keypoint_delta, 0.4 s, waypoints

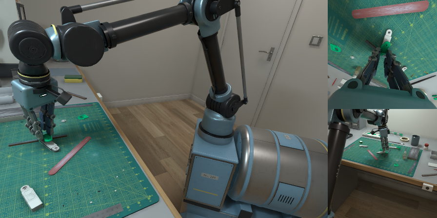R -323 314 461, -15 98 15, -48 6 -87, 18. Camera 371, 5 41 91, 99 -12 0

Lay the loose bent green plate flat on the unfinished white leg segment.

R500504501498499495502499503
